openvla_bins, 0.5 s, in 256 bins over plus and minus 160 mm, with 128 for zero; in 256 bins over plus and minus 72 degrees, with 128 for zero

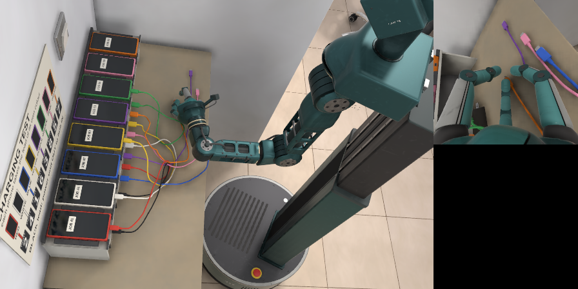R -119 -157 1438, -34 -48 81, 2 86 51, 21, tips 0 -19 152, 16 9 152, -16 9 152. Base. Camera 1228, 17 -47 -87

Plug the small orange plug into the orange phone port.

124 130 129 128 128 128 36 128 128 128 128 128 128 128 128 128 128 128 128
